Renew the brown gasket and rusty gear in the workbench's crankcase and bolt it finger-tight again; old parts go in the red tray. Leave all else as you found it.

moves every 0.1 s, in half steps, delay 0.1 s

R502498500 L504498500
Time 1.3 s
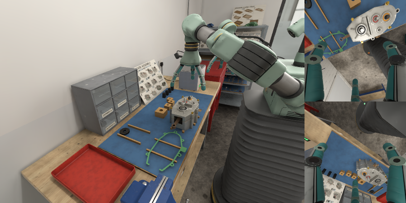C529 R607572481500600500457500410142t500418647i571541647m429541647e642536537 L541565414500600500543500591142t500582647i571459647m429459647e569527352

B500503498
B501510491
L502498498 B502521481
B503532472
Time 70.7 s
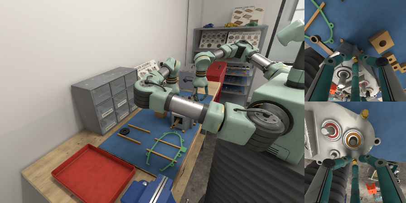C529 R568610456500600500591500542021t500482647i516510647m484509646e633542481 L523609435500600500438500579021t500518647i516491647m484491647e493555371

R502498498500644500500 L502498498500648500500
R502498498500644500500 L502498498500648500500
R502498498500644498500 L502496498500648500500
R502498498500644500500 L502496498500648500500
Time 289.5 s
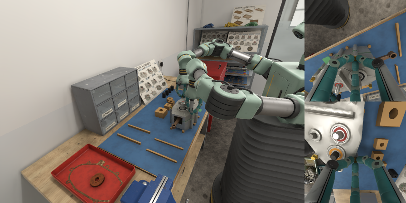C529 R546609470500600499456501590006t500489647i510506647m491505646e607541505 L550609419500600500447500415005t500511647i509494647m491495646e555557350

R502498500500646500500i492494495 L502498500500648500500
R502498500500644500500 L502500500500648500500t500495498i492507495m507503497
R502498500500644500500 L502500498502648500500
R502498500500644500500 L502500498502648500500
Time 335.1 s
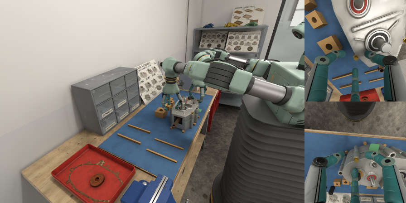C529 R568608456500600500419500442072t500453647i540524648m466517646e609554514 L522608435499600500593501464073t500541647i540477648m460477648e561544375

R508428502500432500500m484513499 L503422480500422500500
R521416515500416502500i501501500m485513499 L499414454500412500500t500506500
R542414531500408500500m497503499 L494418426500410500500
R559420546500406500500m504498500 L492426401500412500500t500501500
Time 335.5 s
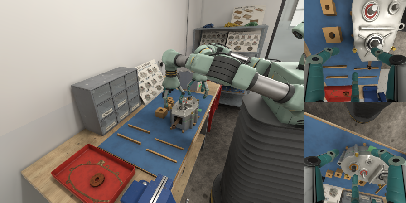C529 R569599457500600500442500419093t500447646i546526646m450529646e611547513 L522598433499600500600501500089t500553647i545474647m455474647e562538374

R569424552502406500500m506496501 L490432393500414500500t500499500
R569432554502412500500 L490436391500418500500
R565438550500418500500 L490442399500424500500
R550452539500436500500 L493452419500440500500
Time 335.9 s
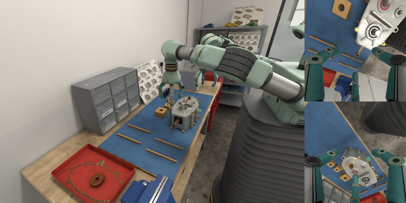C529 R579586466499600500493500400091t500447646i546527647m453527646e623537521 L520586416499600500587501549090t500554647i545474647m454474647e564531359

R537466526500456500500 L495466444500458500500
R519482513500476500500 L500482470500478500500
hold
hold
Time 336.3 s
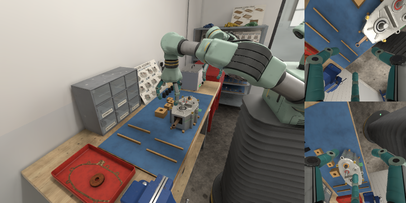C529 R586579472499600499524500403090t500447646i546527647m454527647e631533525 L519579404499600501569500573090t500553647i545474647m454474647e566528351

hold
hold
hold
hold
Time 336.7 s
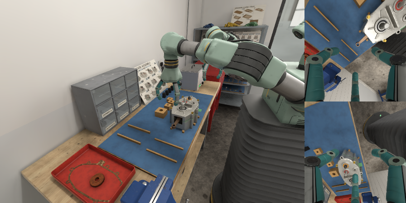C529 R586579472499600499525499403090t500447646i546527647m454527647e631533525 L519579404499600500568500573090t500553647i545474647m454474647e566527351

hold
hold
hold
L502498498
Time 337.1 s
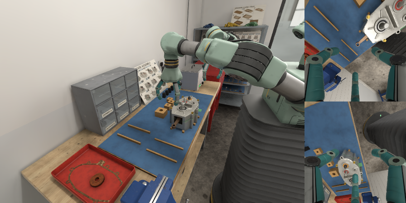C529 R586579472499600499525500403090t500447646i546527647m454527647e631533525 L519579404499600500568500573090t500553647i545474647m454474647e566527351

hold
hold
hold
hold
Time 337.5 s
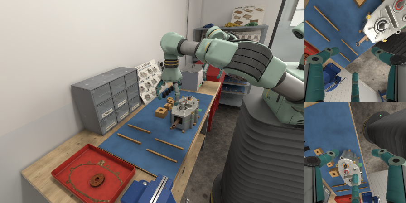C529 R586579472499600499525499403090t500447646i546527647m454527647e631533525 L519579404499600500568500573090t500553647i545474647m454474647e566527351

done
